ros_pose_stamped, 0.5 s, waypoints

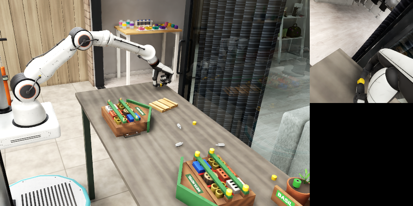R 872 115 14, 0 0 -100, 99 16 0, 2, tips 24 48 154, 26 81 156, 9 62 92, -14 58 82, -30 58 74. Base. Camera 47 -1358 720, 42 79 -44, 89 -45 4
pose: {position: {x: 0.8717, y: 0.1155, z: 0.0136}, orientation: {x: -0.649, y: -0.761, z: -0.001, w: 0.001}}
gripper: {position: 0.0022}
thumb: {thumb_x: 0.0243, thumb_y: 0.0484, thumb_z: 0.1536}
index: {index_x: 0.0258, index_y: 0.0815, index_z: 0.1559}
middle: {middle_x: 0.0090, middle_y: 0.0622, middle_z: 0.0924}
ring: {ring_x: -0.0141, ring_y: 0.0578, ring_z: 0.0823}
little: {little_x: -0.0304, little_y: 0.0581, little_z: 0.0744}
base: {forward: 0.0000, left: 0.0000, turn_left: 0.000}

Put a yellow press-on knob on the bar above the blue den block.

pose: {position: {x: 0.7983, y: 0.0283, z: 0.0417}, orientation: {x: -0.640, y: -0.769, z: 0.001, w: 0.001}}
gripper: {position: 0.0000}
thumb: {thumb_x: 0.0257, thumb_y: 0.0592, thumb_z: 0.1493}
index: {index_x: 0.0278, index_y: 0.0708, index_z: 0.1507}
middle: {middle_x: 0.0090, middle_y: 0.0636, middle_z: 0.0889}
ring: {ring_x: -0.0142, ring_y: 0.0600, ring_z: 0.0797}
little: {little_x: -0.0303, little_y: 0.0589, little_z: 0.0724}
base: {forward: 0.0000, left: -0.0001, turn_left: 0.000}
